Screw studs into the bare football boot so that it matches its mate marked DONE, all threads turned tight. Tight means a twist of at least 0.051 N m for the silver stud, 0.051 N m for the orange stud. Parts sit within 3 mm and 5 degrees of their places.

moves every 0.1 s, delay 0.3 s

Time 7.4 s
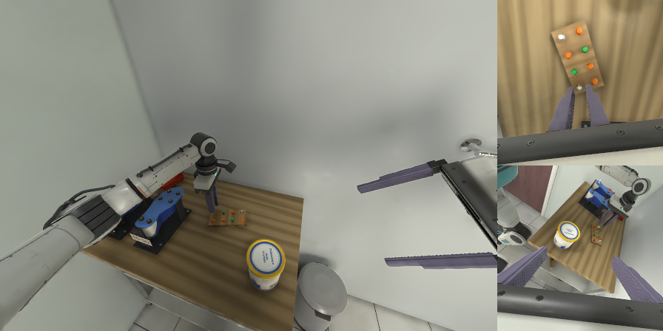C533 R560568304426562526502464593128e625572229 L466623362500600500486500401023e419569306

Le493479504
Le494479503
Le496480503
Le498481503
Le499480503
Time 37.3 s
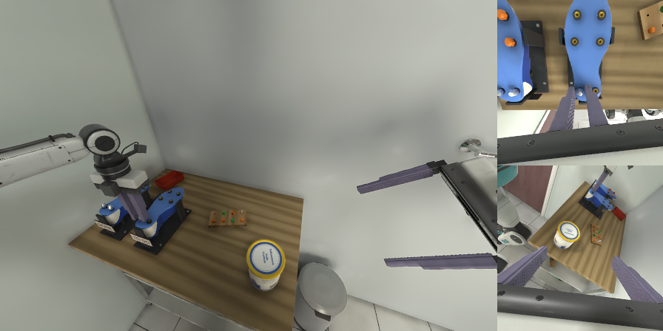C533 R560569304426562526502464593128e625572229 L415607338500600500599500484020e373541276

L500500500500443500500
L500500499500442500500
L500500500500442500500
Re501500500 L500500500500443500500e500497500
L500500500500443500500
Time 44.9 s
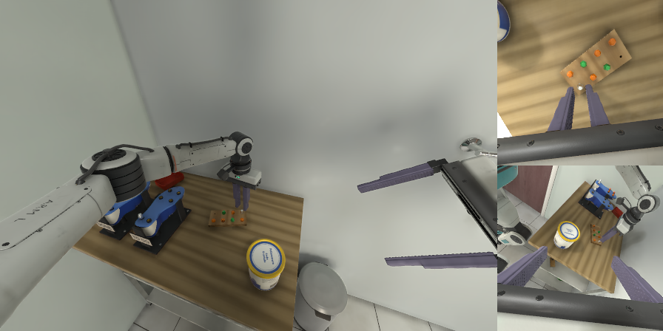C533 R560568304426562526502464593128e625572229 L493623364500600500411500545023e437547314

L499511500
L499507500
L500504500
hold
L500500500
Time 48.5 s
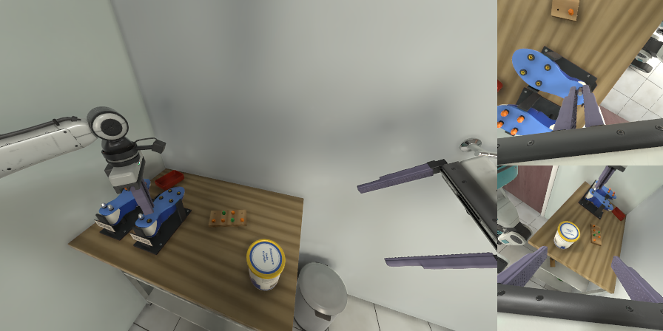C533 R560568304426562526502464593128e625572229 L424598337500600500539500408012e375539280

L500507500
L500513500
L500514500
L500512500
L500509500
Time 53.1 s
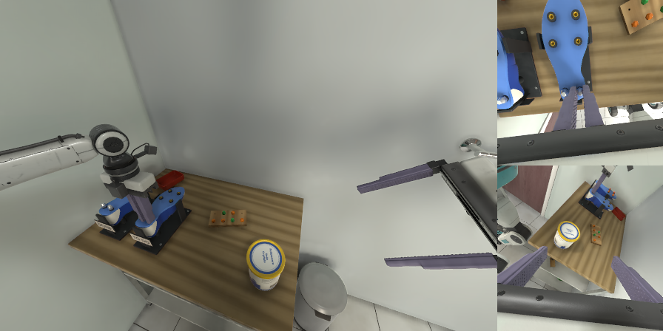C533 R560568304426562526502464593128e625571229 L422607336500600500596500472012e374541278

hold
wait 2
L500499500500489500500e499496500
Re498503502 L500499500500471500500
L500500500500456500500
L500500500500447500500
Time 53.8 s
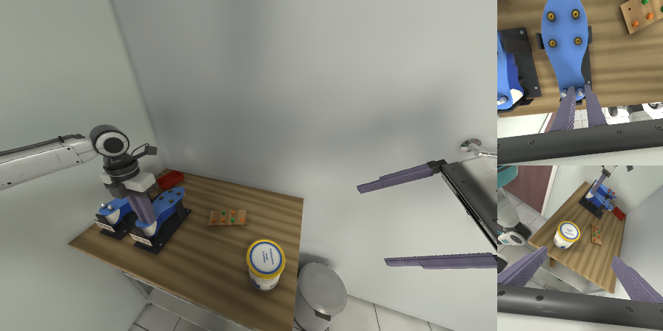C533 R560568304426562526502464593128e625571229 L422607336500600500596500472018e374541278

L500499501501443500500e499498500
L500499500500442500500
L500499500500443500500
L500500500500443500500
L500500500500442500500
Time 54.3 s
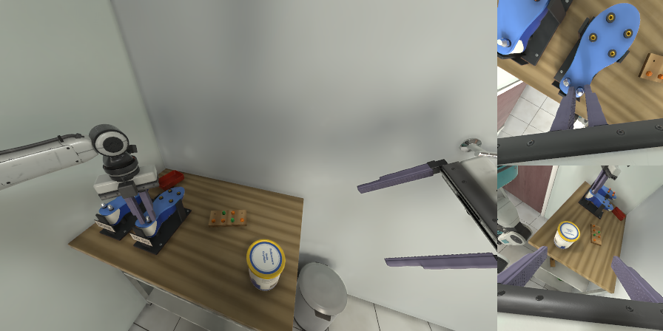C533 R560568304426562526502464593128e625572229 L422607336500600500585500552018e374541278

Re501500500 L500501500500442500500e500497500
L500500500500442500500
L500499500500442500500
L500500500500443500500
L500500500500443500500
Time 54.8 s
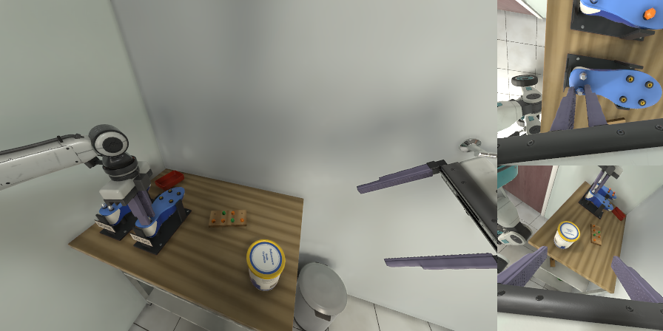C533 R560568304426562526502464593128e625572229 L422607336500600500491500600018e374540278

L500500500500442500500
L500501500500442500500
L500500500500443500500e500498501
L500500500500443500500
L500500500500442499500
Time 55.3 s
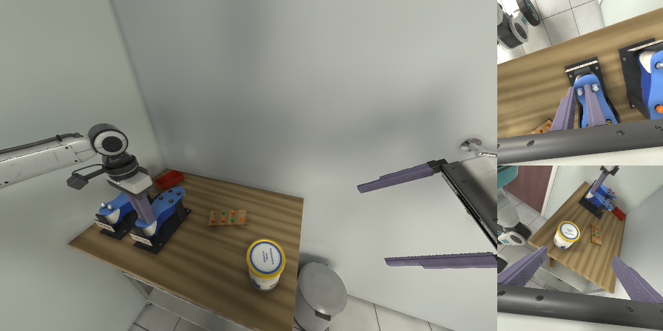C533 R560568304426562526502464593128e625572229 L422606336500600500407500536018e374540278

L500500500500442499500
L500500500500442500500
Re501500500 L500500500500443500500e500497501
L500500500500443500500
L500500500500442500500
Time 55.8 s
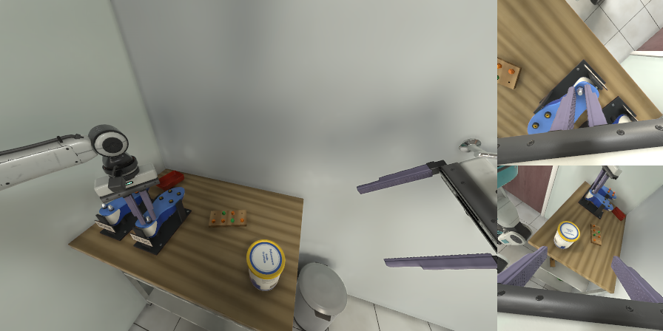C533 R560569304426562526502464593128e625572229 L422607336500600500426500432018e374541278

L500500500500455500500
L500500500500479500500
hold
hold
hold
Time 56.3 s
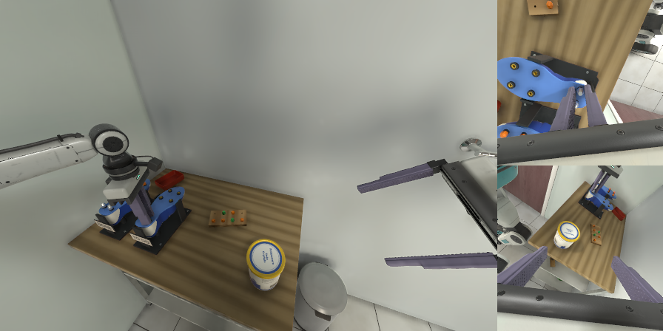C533 R560568304426562526502464593128e625571229 L422607336500600500520500402018e374540278

L500500500500500500491
hold
hold
hold
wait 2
L500500500500511500497
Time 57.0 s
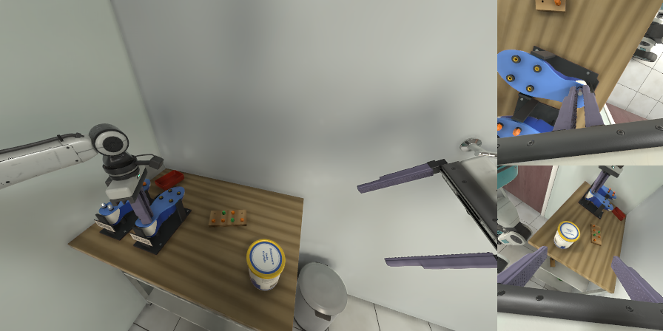C533 R560568304426562526502464593128e625571229 L422607336500600500524500403013e374540278

L500500500500529500497
L500500500500544500497
L500500500500553500497e499498499
Re499502501 L500500500500557500505
L500500500500557500500
L500500500500557500500e499499500
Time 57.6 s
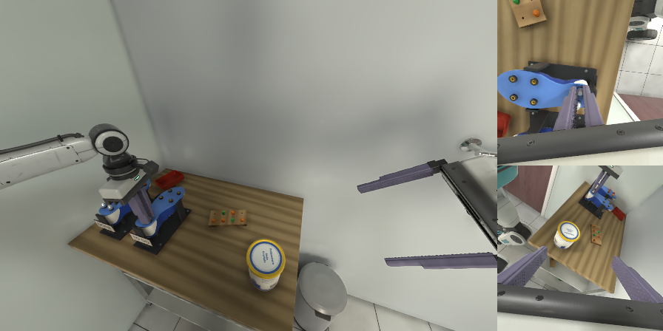C533 R560568304426562526502464593128e625571229 L422607336500600500485500401012e374541278

L500500500500558500500
L500500500500558500500
L500500500500558500500
L500500500500557500500
Re500500501 L500500500500557500500e500497501
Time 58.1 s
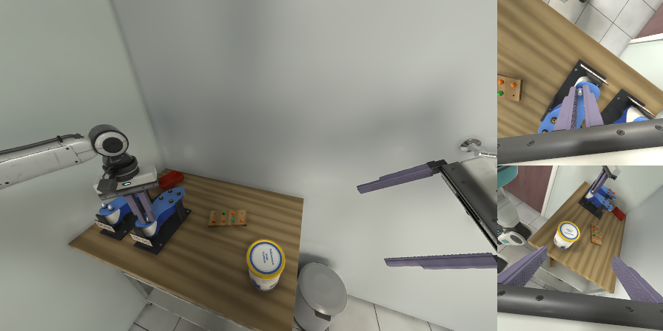C533 R560568304426562526502464593128e625572229 L422607336500600500405500469012e374540278

L500500500500558500500
L500500500500558500500
L500500500500558500500
L500500500500558500500
L500500500500557500500
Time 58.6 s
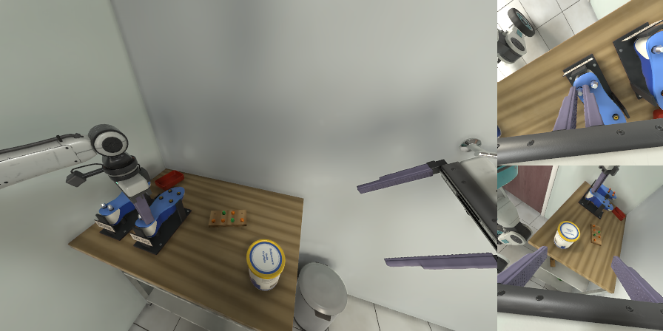C533 R560568304426562526502464593128e625572229 L422607336500600500430500571012e374540278

L500500500500557500500
L500500500500558500500e500498501
L500500500500558500500
L500500500500558500500
L500500500500558500500
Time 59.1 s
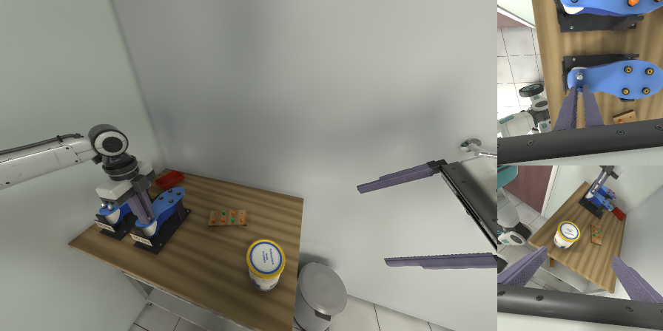C533 R560568304426562526502464593128e625572229 L422607336500600500533500595012e374541278

L500500500500557500500
Re501500500 L500500500500557500500e500497500
L500500500500544500500
L500500500500521500500
hold
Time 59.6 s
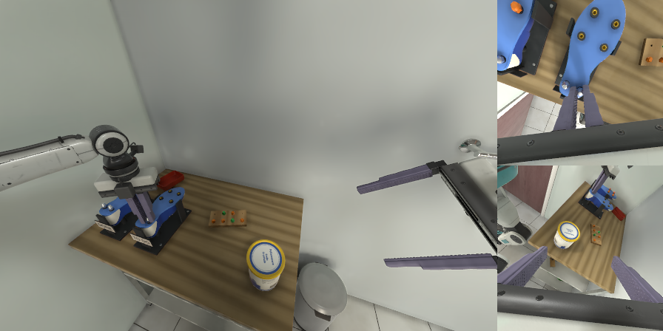C533 R560569304426562526502464593128e625572229 L422607336500600500599500513012e374541278

hold
L500500500500500500510
L500500500500500500506
hold
hold
hold
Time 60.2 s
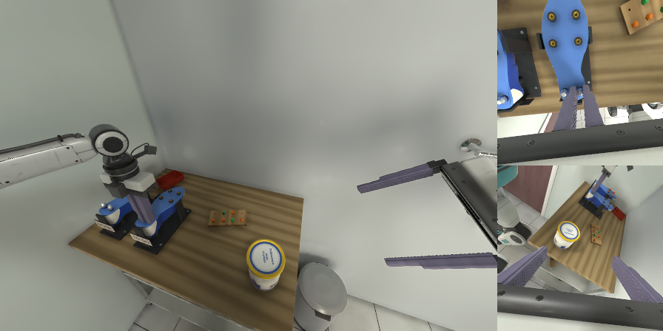C533 R560568304426562526502464593128e625572229 L422607336500600500596500472012e374540278

hold
L500500500500497500500
L500500500500481500500
L500500500500462500500
L500500500500451500500
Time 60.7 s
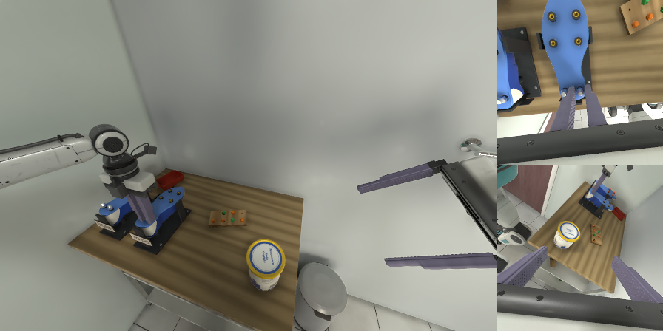C533 R560568304426562526502464593128e625572229 L422607336500600500596500473018e374540278

L500500500500445500500
L500500500500443500500
L500500500500442500500e500498501
L500500500500442500500
L500500500500443500500
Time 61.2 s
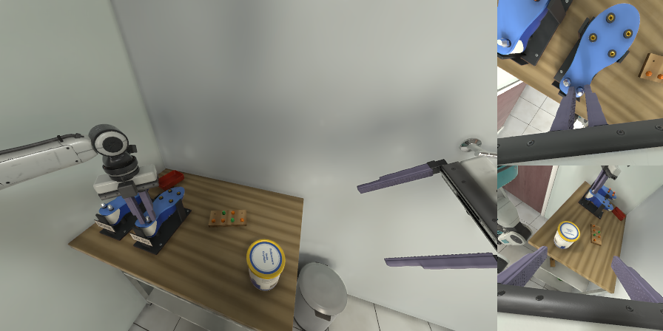C533 R560568304426562526502464593128e625572229 L422607336500600500585500552018e374541278

L500500500500443500500
L500500500500442500500
Re501500500 L500500500500442500500e501497501
L500500500500442500500
L500500500500442500500
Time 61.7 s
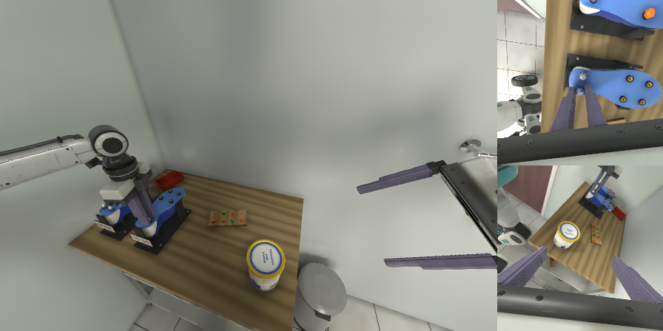C533 R560569304426562526502464593128e625572229 L422607336500600500491500600018e374541278

L500500500499443500500
L500500501500443500500
L500500500500442500500
L500500499500442500500
L500500500500443500500e499498501
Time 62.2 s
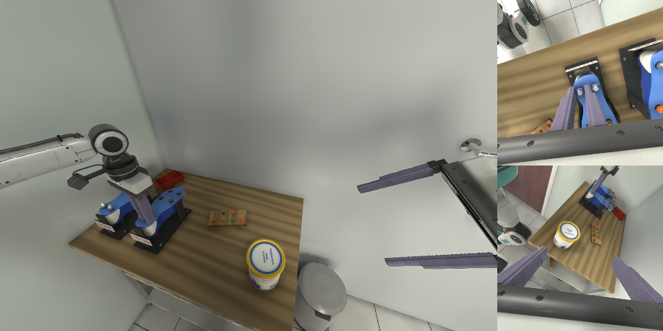C533 R560568304426562526502464593128e625571229 L422607336500600500407500536018e374540278

Re498503502 L500500500500443500500
L500500500500442500500
L500501500500442500500
L500500500500442500500
L500499500500442500500e499497500
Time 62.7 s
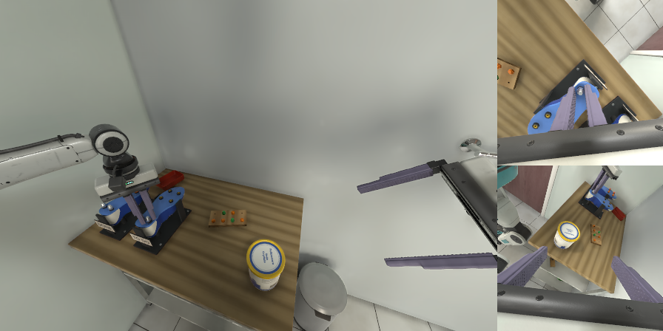C533 R560568304426562526502464593128e625572229 L422607336500600500426500433018e374540278

L500500500500447500500
L500500500501467500500
hold
hold
hold
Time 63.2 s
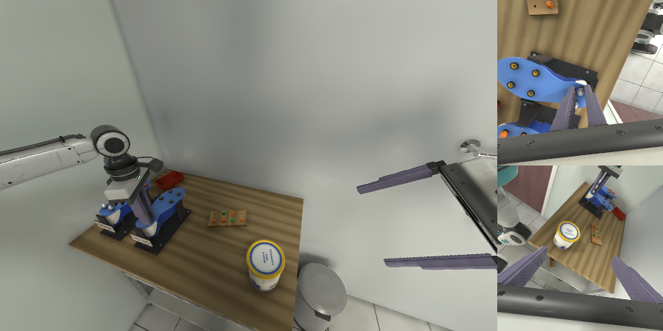C533 R560569304426562526502464593128e625572229 L422608336500600500520500402018e374541279

L500500500500500500491
hold
hold
hold
L500500500500511500500
L500500500500529500497
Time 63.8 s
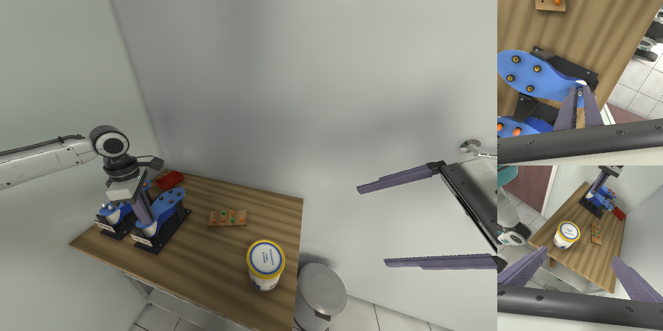C533 R560569304426562526502464593128e625572229 L422607336500600500524500403013e374541278

L500500500500544500497
L500500500500553500497
L500500500499556500497
Re501500500 L500500500499557500505e501497501
L500500500500558500500
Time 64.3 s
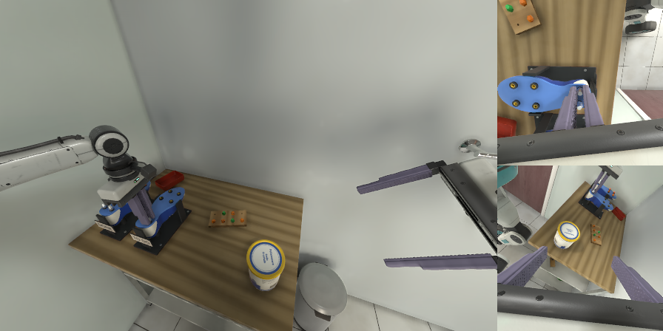C533 R560569304426562526502464593128e625572229 L422607336500600500474500403012e374541278

L500500500500558500500
L501500500500558500500
L501500500500558500500
L500500500500557500500
L500500500500557500500
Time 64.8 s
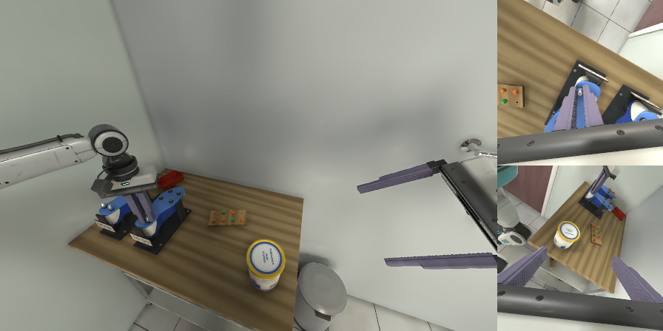C533 R560568304426562526502464593128e625572229 L422607336500600500402500480012e374540278

L499500500500558500500e500498501
L500500500500558500500
L500500500500557500500
L500501500500558500500
L500501500500558500500
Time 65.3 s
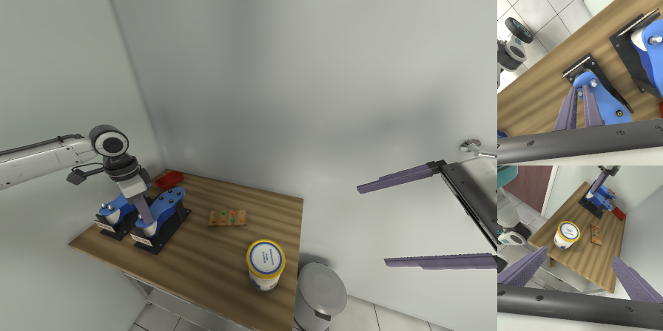C533 R560569304426562526502464593128e625572229 L422607336500600500438500579012e374541278

Re501500500 L500500500500557500500e500497500
L500500500500558500500
L500500500500558500500
L500500500500557500500
L500500500500557500500
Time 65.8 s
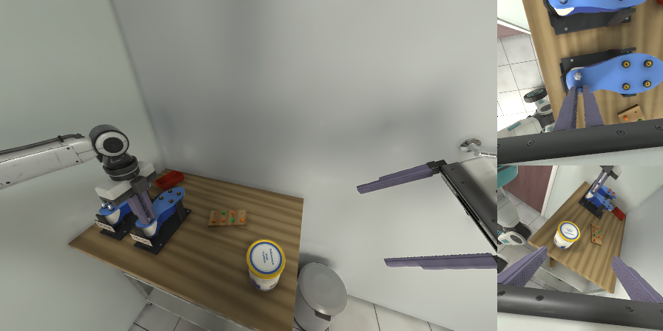C533 R560568304426562526502464593128e625571229 L422607336500600500543500590012e374540278

L500500500500558500500
L500500500500558500500e499498500
Re498503502 L500500500500544500500
L500500500500521500500
hold
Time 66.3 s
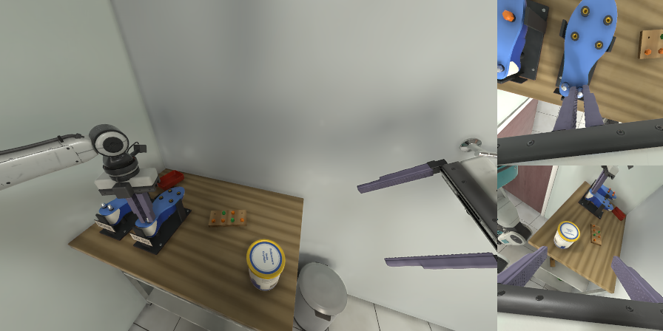C533 R560568304426562526502464593128e625571229 L422607336500600500600500501012e374541278

hold
hold
L500500500500500500510
L500500500500500500506
hold
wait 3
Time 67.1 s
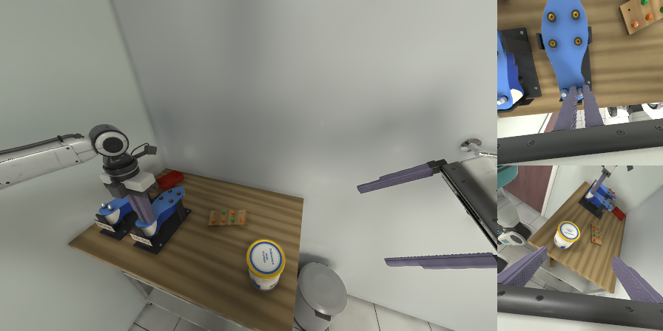C533 R560568304426562526502464593128e625572229 L422607336500600500596500472012e374540278

L500500500500489500500
L500500500500471500500
L500500500500456500500
L500500500500448500500e500498501
L500500500500444500500
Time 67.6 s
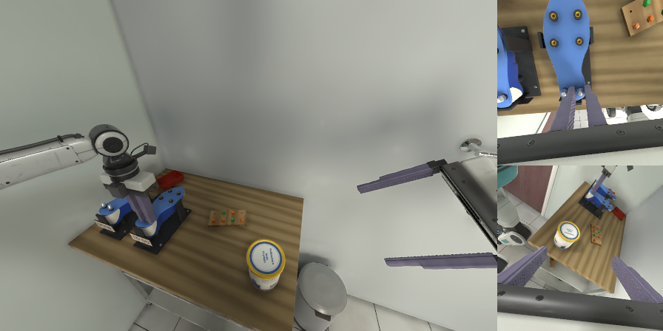C533 R560568304426562526502464593128e625572229 L422607336500600500598500479018e374540278

L500500501500442500500
L500500500500442500500
L500500500500442500500
L500500500500442500500e499498501
L500500500500443500500
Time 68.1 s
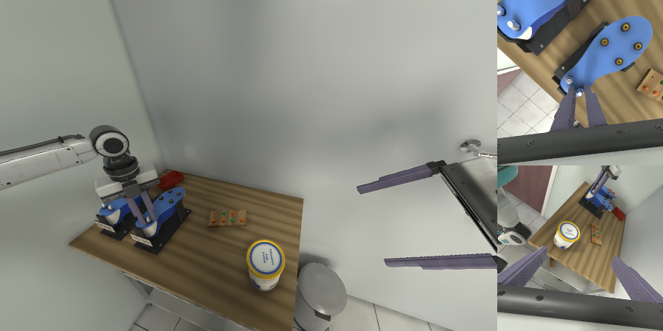C533 R560569304426562526502464593128e625572229 L422607336500600500572500570018e374541278

L500500500500443500500
L500500500500442500500
L500500500500442500500
Re501500500 L500500500500443500500e500497501
L500500500500443500500
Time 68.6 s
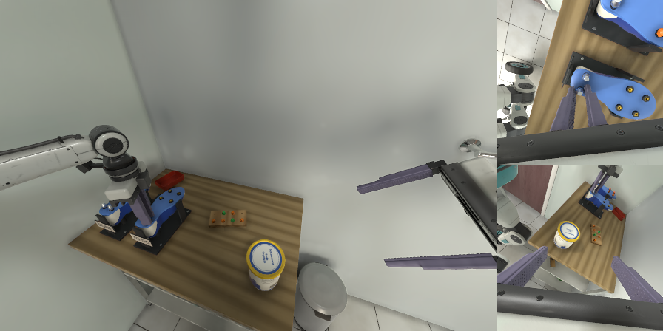C533 R560569304426562526502464593128e625572229 L422607336500600500469500595018e374541278

L500500500500442500500
L500501499499442500500
L500500500500442500500
L500500500500442500500
L500500500500443500500e498499499
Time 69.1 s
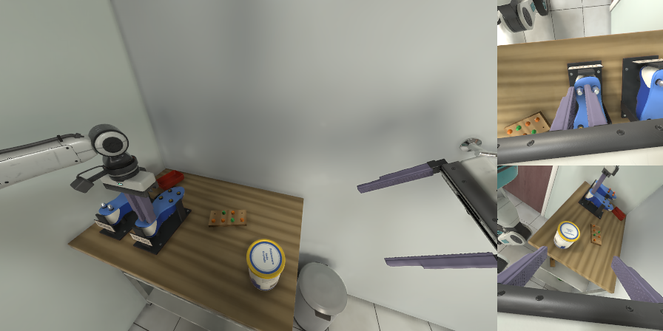C533 R560568304426562526502464593128e625572229 L422607336500600500401500515018e374540278

L500500500500443500500
L500499500500442500500
L500500500500442500500
L500500500501443500500e499498499
L500500500501456500500
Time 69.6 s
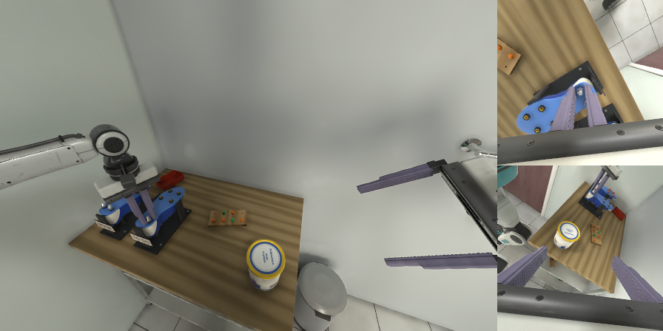C533 R560568304426562526502464593128e625572229 L422607336500600500443500418018e374540278

L500500500500479500500
hold
hold
hold
L500500500500500500491
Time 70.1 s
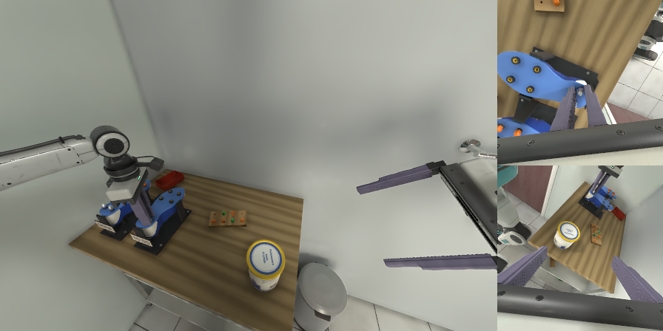C533 R560569304426562526502464593128e625572229 L422608336500600500524500403018e374541278

hold
hold
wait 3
L500500500500511500500
L500500500500529500497
L500500500500544500497
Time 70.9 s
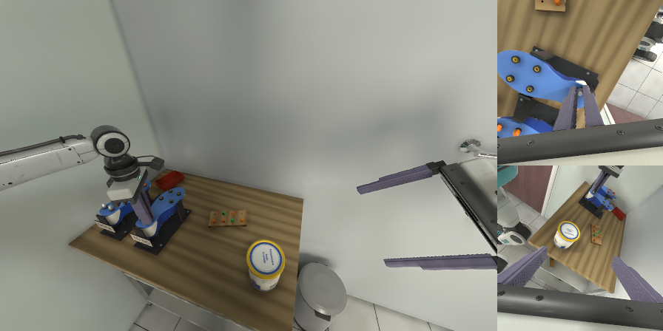C533 R560569304426562526502464593128e625572229 L422608336500600500524500403012e374541278

L500500500500553500497
L500500500500556500497
L500500500500557499505e499498500
L500500500500558500500
L500500500500558500500
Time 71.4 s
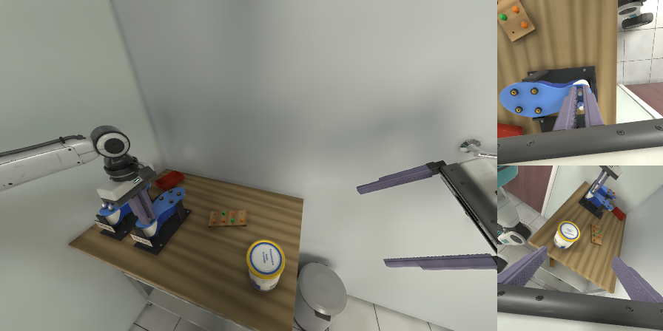C533 R560569304426562526502464593128e625572229 L422608336500600500464500407012e374541278

L500500500500558500500
L500500500500557500500
Re501500500 L500500500500557500500e500497501
L500500500500558500500
L500500500500558500500
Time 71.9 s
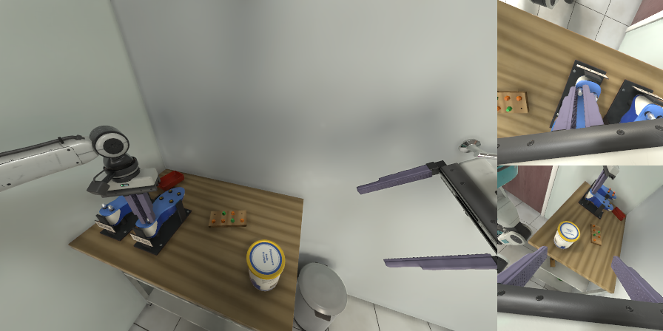C533 R560569304426562526502464593128e625572229 L422608336500600500400500491012e374541278

L500500500500558500500
L500500500500558500500
L500500500500557500500
L500500500500557500500
L500500500500558500500e500498501
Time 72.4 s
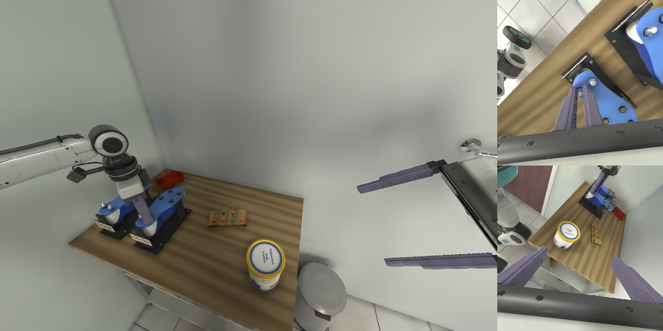C533 R560568304426562526502464593128e625571229 L422607336500600500448500585012e374540278

Re498504502 L500500500500558500500
L500500500500557500500
L500500500500557500500e499498500
L500500500500558500500
L500500500500558500500
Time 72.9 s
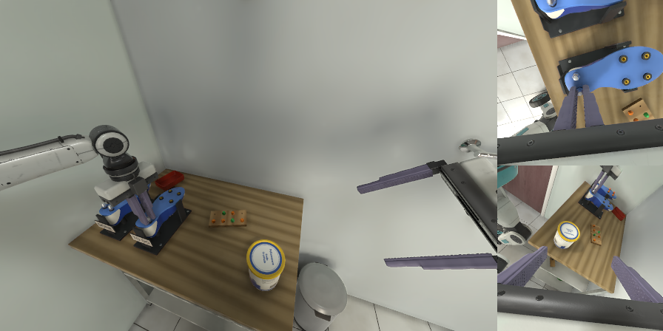C533 R560568304426562526502464593128e625572229 L422607336500600500553500585012e374541278

L500500500500558500500
L500500500500544500500
L500500500500521500500
hold
hold
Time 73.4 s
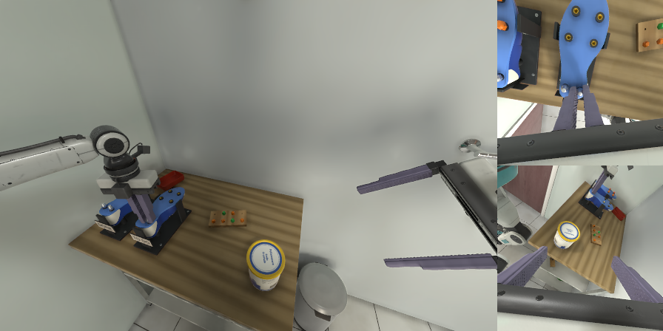C533 R560569304426562526502464593128e625572229 L422608336500600500600500490012e374541278

L500500500500500500510
L500500500500500500506
hold
hold
hold
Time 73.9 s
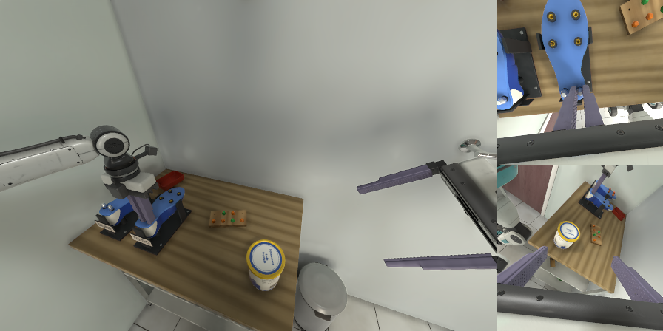C533 R560569304426562526502464593128e625572229 L422608336500600500596500472012e374541278

hold
L500500500500496500500
L500500500500480500500
L500500500500463500500
Re501500500 L500500500500452500500e500497499
